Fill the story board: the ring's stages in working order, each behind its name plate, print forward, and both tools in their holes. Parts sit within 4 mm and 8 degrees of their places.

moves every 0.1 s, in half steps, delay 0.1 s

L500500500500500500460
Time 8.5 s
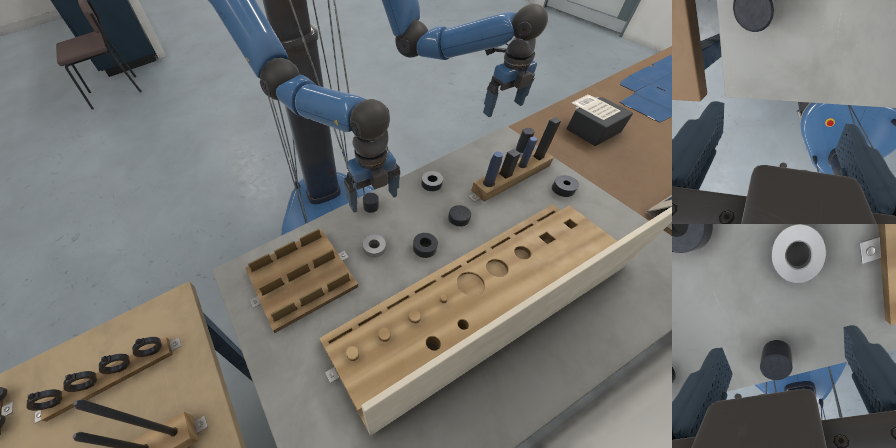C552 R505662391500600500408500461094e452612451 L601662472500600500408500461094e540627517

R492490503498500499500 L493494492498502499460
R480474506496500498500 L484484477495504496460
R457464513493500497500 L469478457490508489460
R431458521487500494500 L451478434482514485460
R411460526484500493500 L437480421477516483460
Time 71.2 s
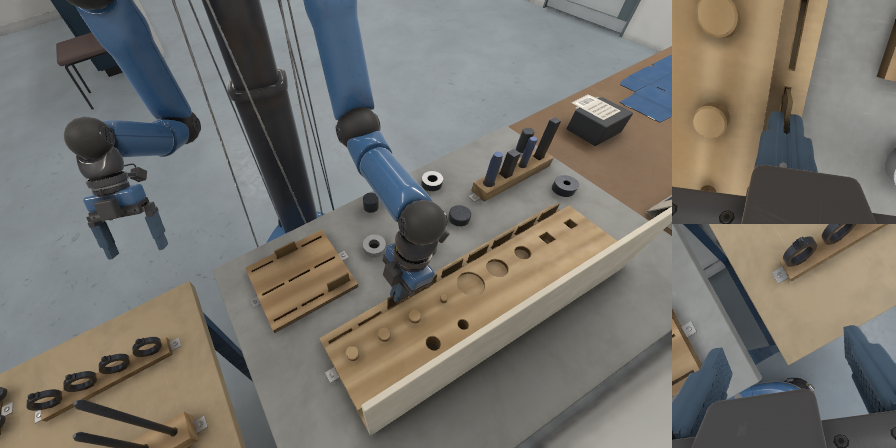C552 R382641347508587451401500483094e380634443 L515676335485598491450500587003e498626415

L499512502
L499516502
L500514500
L500508500
hold
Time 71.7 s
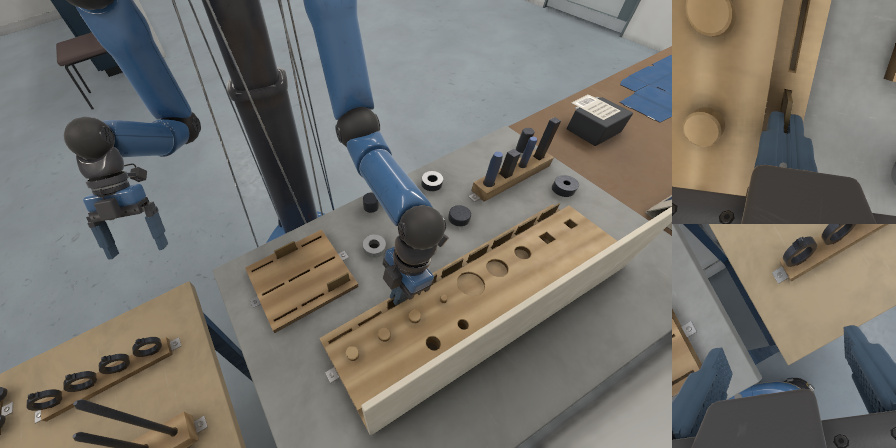C552 R382641347508587451401500483094e380634443 L515680335485598491450500587003e498626415

hold
L499502502500500500510
L499502502500500500506
hold
hold
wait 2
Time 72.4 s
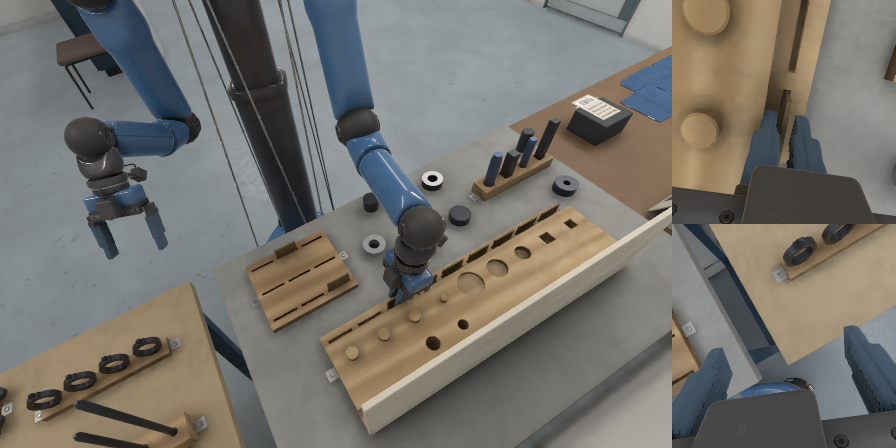C552 R382641347508587451401500483094e380634443 L515680335485598491450500587008e498626416

L500488500
L500468500
L486452507
L465444519
L441448533500500500510
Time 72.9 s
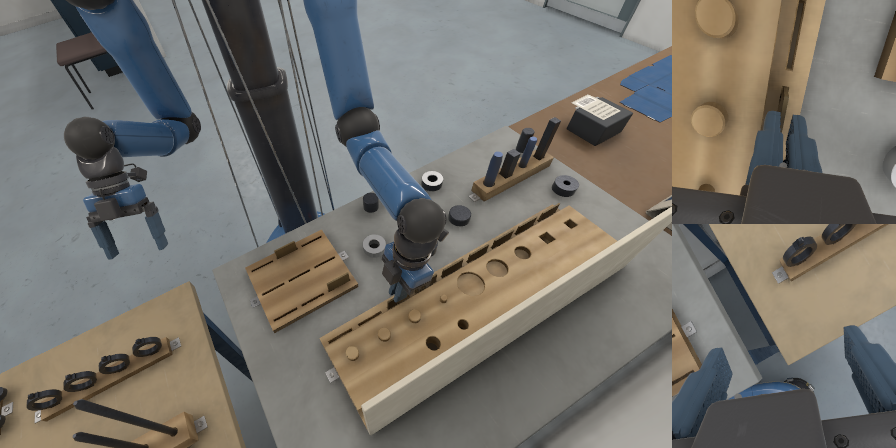C552 R383641347508587451401500483094e380634443 L513672336485598491450500587008e496627417

L424460542
L412472548
L407480550
L407486550
L407492550
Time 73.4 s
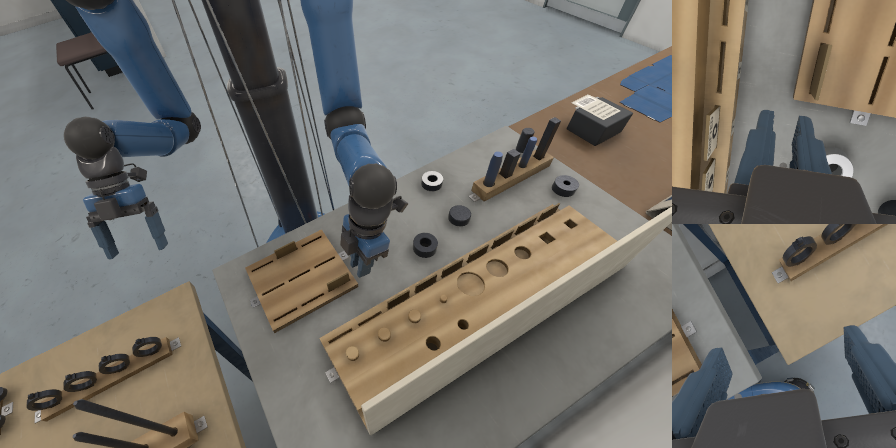C552 R382641347508587451401500483094e380634443 L493664347486599491450501587018e489631427

L407498550
L406502552
L406508552
L407514550
L412524548
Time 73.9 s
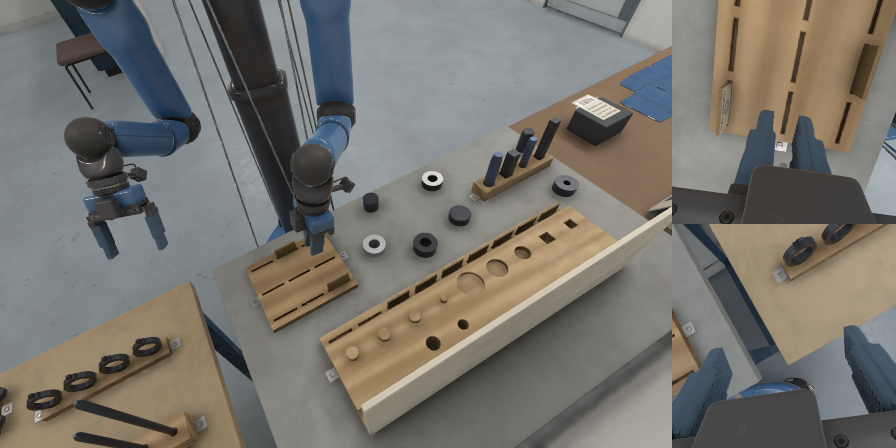C552 R382641347508587451401500483094e380634443 L467663361486599491450501587018e484633440

L418534544
L436540535
L462540520
L483530508
L495512502
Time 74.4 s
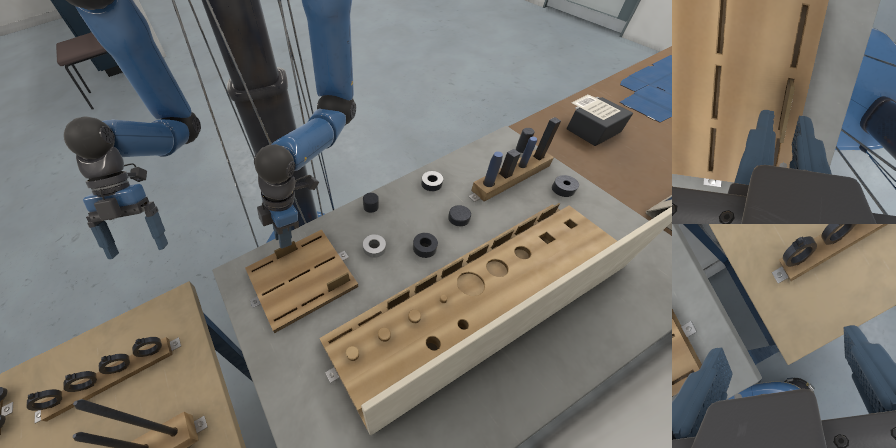C552 R382641347508587451401500483094e380634443 L449672371486599491450501587018e484634449

L500502500499500502500
L500500500
hold
L500504500
L501508498
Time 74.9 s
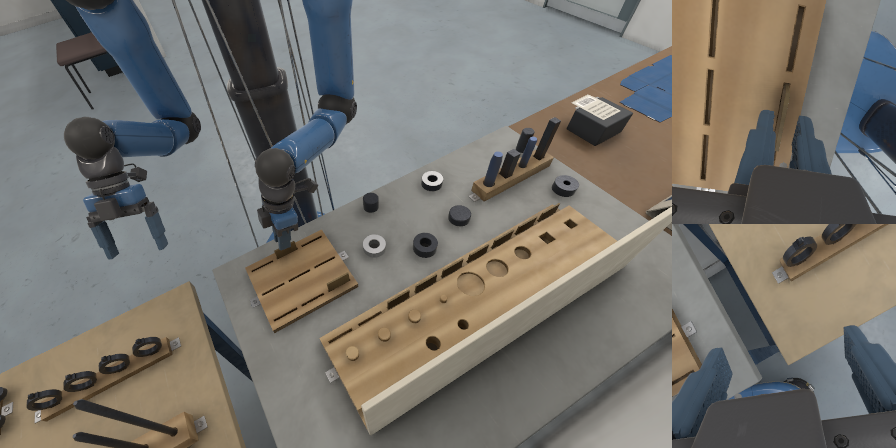C552 R382641347508587451401500483094e380634443 L448674371485598491450500587018e485634449

L501516498
L500526500
L500526500502500501491
L500518500
L500510500
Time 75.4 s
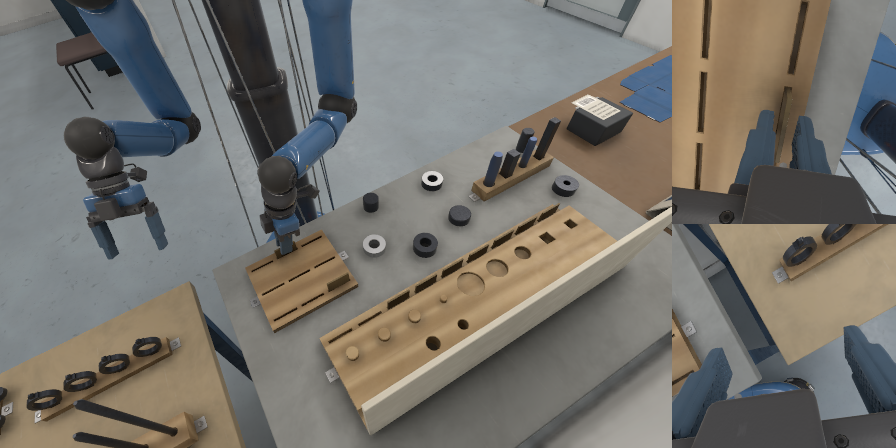C552 R382641347508587451401500483094e380634443 L448679371484598491450500587018e485634450

hold
hold
L500500500498500499492
hold
L499496502
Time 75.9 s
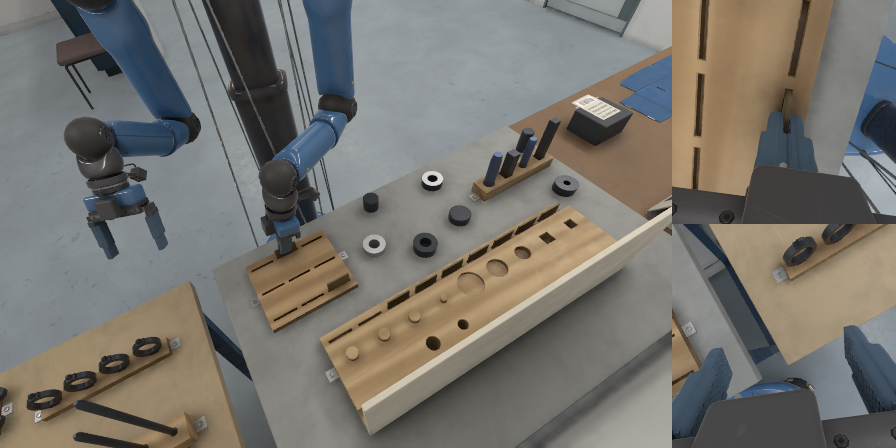C552 R382641347508587451401500483094e380634443 L448680371484598491450500587003e485634450

L500482500
L504464495
L525456478
L547456460
L563464443
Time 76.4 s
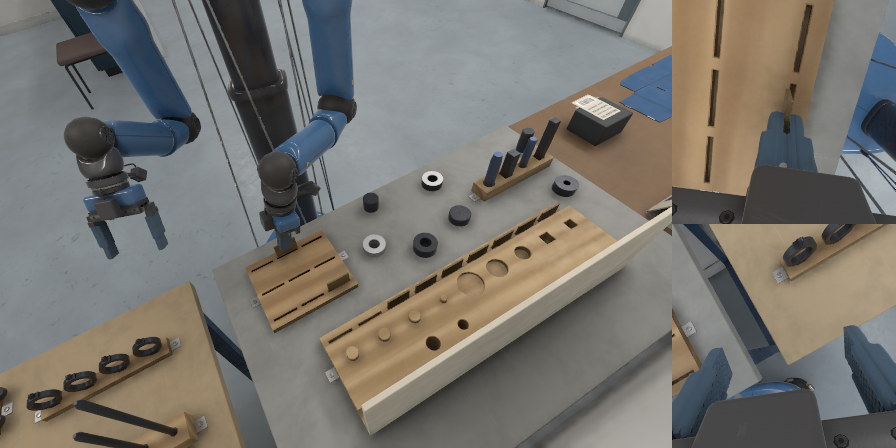C552 R382641347508587451401500483094e380634443 L452672368484598491450500587003e484634446

L575472433
L579480428501500498500
L581484429
L581488429
L581494429
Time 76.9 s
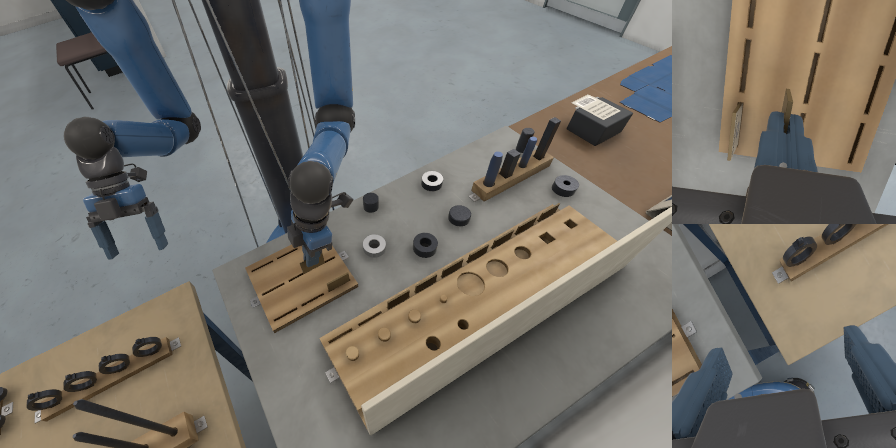C552 R382641347508587451401500483094e380634443 L473666349484598492450499587003e485631428

L581500427
L579508428
L575522431
L569532439
L547536460
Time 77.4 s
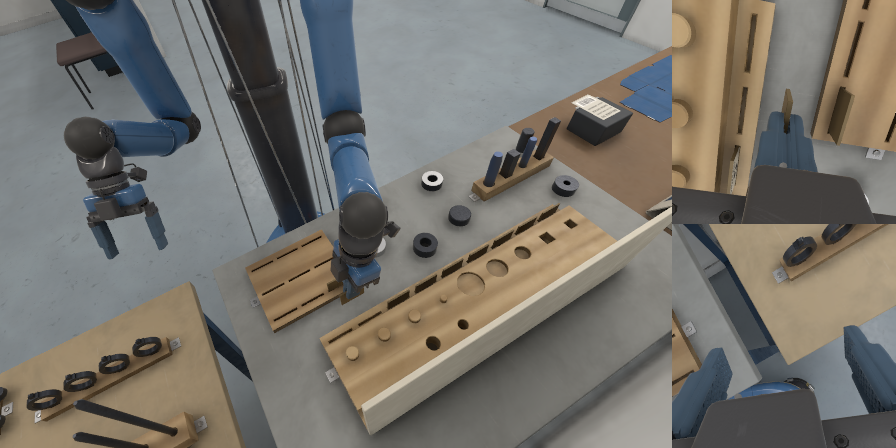C552 R382641347508587451401500483094e380634443 L495669330484598492450499587003e492624411

L522534481
L504522495
hold
L497500501
hold
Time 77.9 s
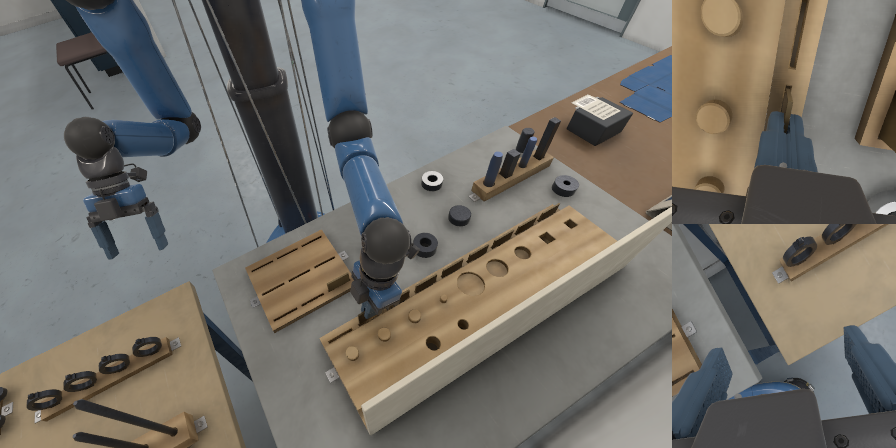C552 R382641347508587451401500483094e380634443 L499675326485598491450500587003e493623409

hold
hold
L500504500
L500508500
L500510500
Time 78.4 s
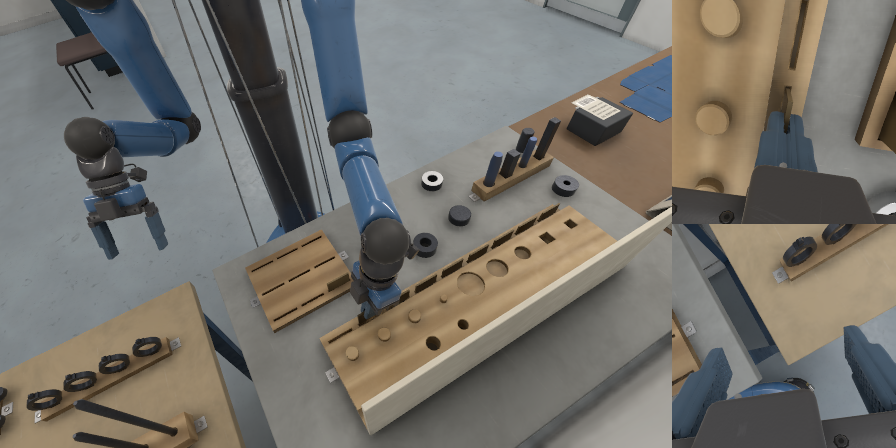C552 R383641347508587451401500483094e380634443 L499676326485598491450500587003e493623409

L500510500
L500514500
L500516500
L500512500
L500508500
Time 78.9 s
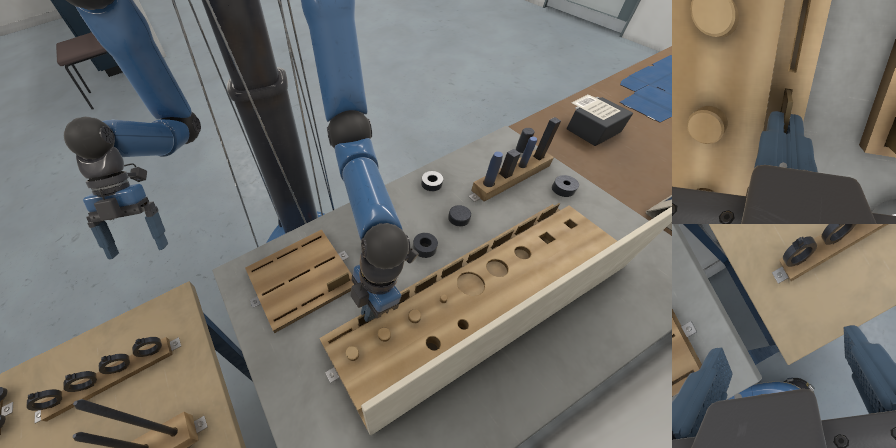C552 R382641347508587451401500483094e380634443 L499679325485598491450500587003e493623409

hold
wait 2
L500502500500500500510
L500502500500500500506
hold
hold
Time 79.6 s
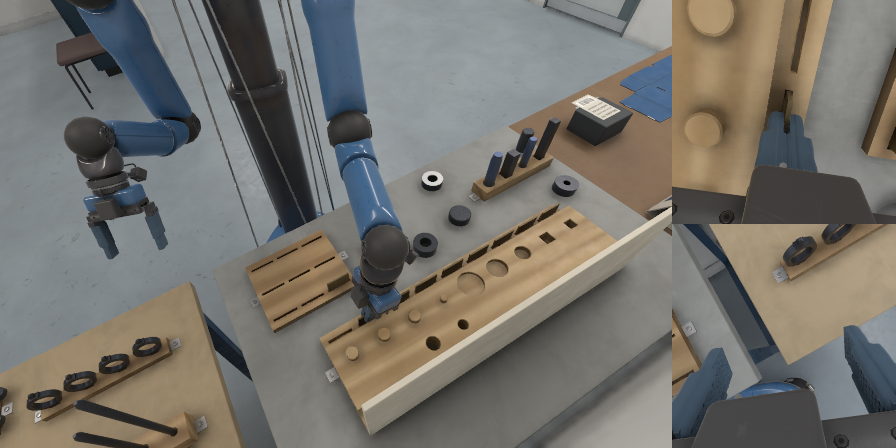C552 R382641347508587451401500483094e380634443 L499680325485598491450500587003e493623409

hold
hold
L500496500
L501480503
L498464504
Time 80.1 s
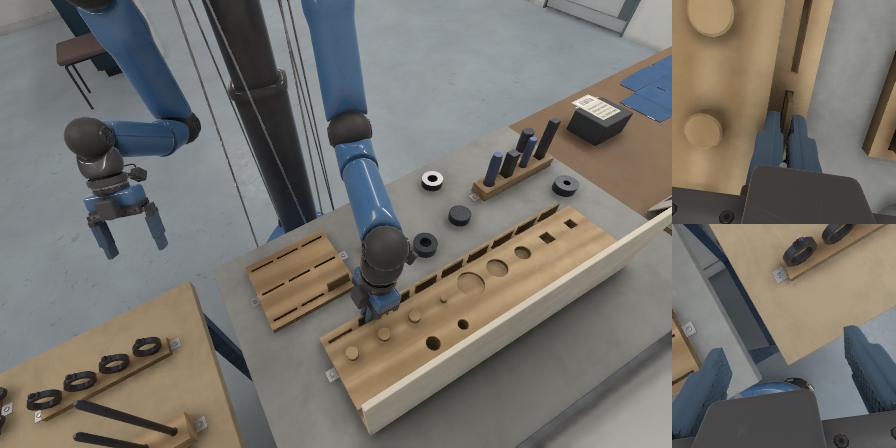C552 R382641347508587451401500483094e380634443 L499679325485598491450500587008e493623409

L485454518503500497500
L470452537505500494510
L456464557507500490500
L446480570508500486500
L443502573509500484500
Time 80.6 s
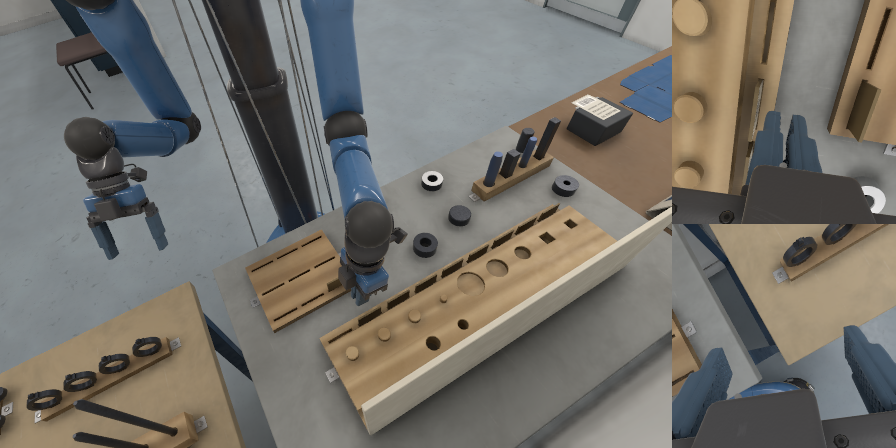C552 R383641347508587451401500483094e380634443 L492668335491599495450500587009e488627417

L448522566508500486500
L467530544506500492500
L486530522
L495520506
hold
